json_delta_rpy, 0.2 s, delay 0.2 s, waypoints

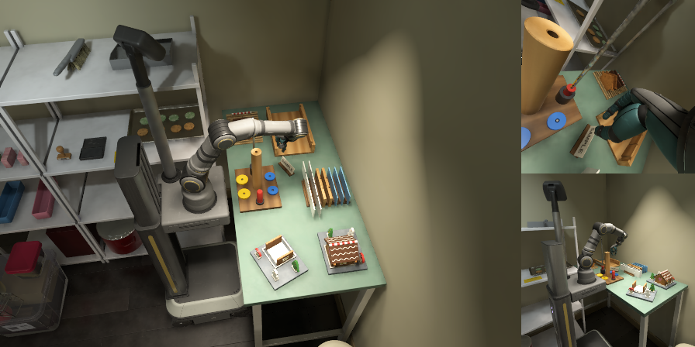R 441 125 1057, 2 -4 -100, -37 93 -4, 7, tips 13 25 105, 13 54 105, 6 36 62. Base. Camera 176 -985 2243, 10 64 -77, 99 -17 -1

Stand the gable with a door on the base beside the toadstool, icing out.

{"arm": {"position": {"x": -7.2, "y": 132.3, "z": 19.0}, "rotation": {"roll": 0.2, "pitch": -1.1, "yaw": -2.3}, "grip": 0.08, "thumb": {"thumb_x": 0.1, "thumb_y": 0.2, "thumb_z": 0.0}, "index": {"index_x": 0.0, "index_y": -0.1, "index_z": 0.0}, "middle": {"middle_x": 0.0, "middle_y": -0.2, "middle_z": -0.4}}}
